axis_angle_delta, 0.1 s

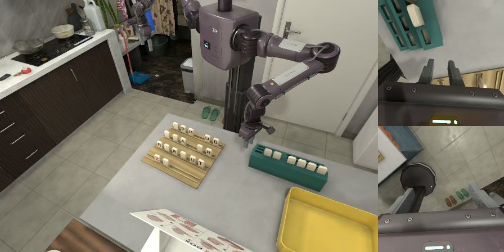R 354 -370 390, 0 0 -100, 0 -100 0, 110. L 257 450 155, 0 0 -100, 99 14 0, 28. Base. Camera 825 894 943, -36 -63 -69, -83 55 -6

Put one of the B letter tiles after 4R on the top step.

right position: 0.0 0.0 0.0
left position: 4.7 -5.1 -0.8; rotation: 0.00 0.00 -1.00 23.0
base: 0.0 0.0 0.0
